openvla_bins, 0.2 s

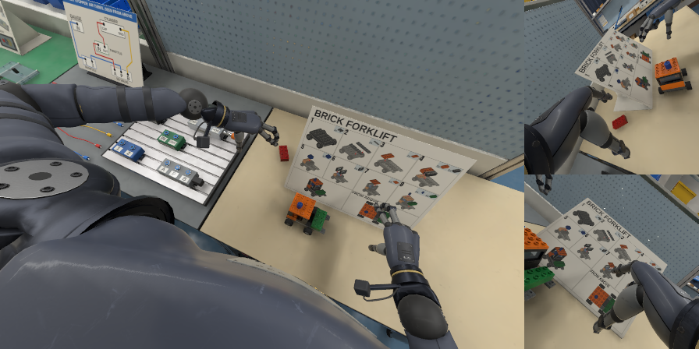R 314 146 570, 10 -7 99, 15 -99 -8, 96, tips 15 -12 123, 24 106 124, 6 106 125, -10 40 66, -21 39 59. L -15 -91 639, 26 43 86, -96 19 19, 96, tips 15 12 123, 23 -103 125, 6 -106 126, -10 -40 66, -21 -39 60. Base. Head 25 62. Camera 1494, 0 -47 -88

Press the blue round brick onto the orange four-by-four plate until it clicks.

done
